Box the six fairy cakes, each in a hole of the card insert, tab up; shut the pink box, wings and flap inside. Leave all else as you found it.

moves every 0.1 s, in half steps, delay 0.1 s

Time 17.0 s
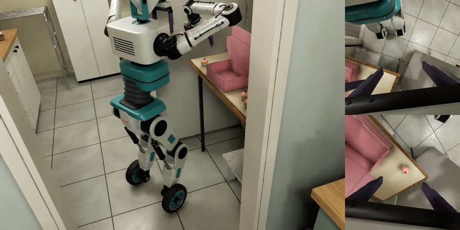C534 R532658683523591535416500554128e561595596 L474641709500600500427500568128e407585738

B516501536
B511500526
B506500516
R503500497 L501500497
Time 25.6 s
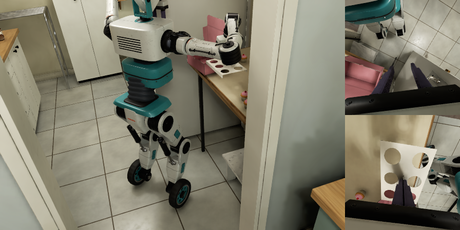C534 R561673634492597523405499470001e553621545 L469642717500600500420500560055e398585739

hold
R500500500502500499500
hold
hold
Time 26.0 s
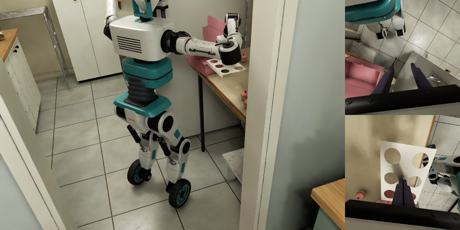C534 R561673634492597525404500470001e552621545 L469642717500600500420500560055e398585739

hold
hold
hold
hold
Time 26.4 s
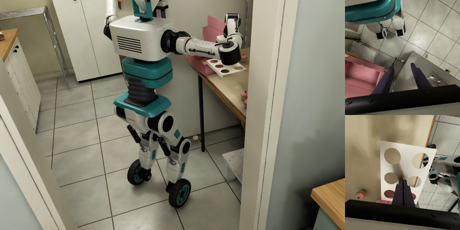C534 R561673634493597525404500470001e552621545 L469642717500600500420500560055e398585739

hold
R489494498500492500500
R478488500498484501500
R470488518498484501500
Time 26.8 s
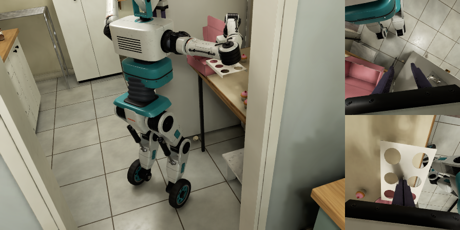C534 R560672634492597525405500468001e552621544 L469642717500600500420500560055e398585739

R466492539501486502500
R465496559
R464498574
R463500583
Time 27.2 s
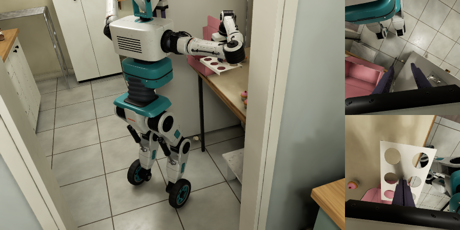C534 R553670641489597523409500459001e560623552 L469642717500600500420500560055e398585739

R463500583
R465500582e548514602
R465500582e537508603
R467500581
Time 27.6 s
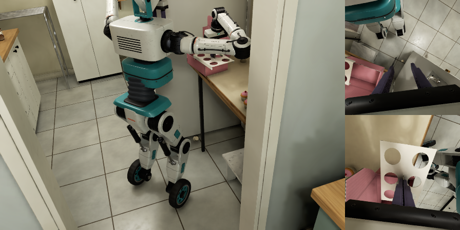C534 R545670659489597523409499459001e572627575 L469641717500600500420500560055e398585739

R469502582
R475502580
R481504578
R486504570
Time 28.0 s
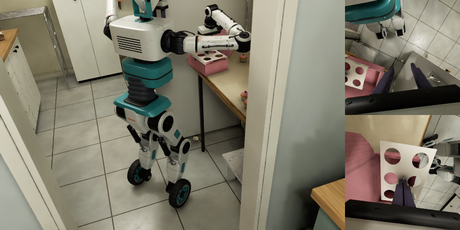C534 R538671677489597523409499459001e577629598 L469642717500600500420500560055e398585739

R491504555
R494502530
R499500509
hold
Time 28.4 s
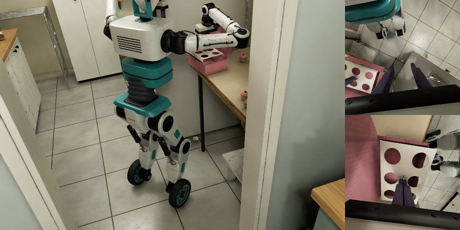C534 R536671689489597523409499459001e576630610 L469642717500600500420500560055e398585739

R500500500
hold
R505506502
R518514508501498497500
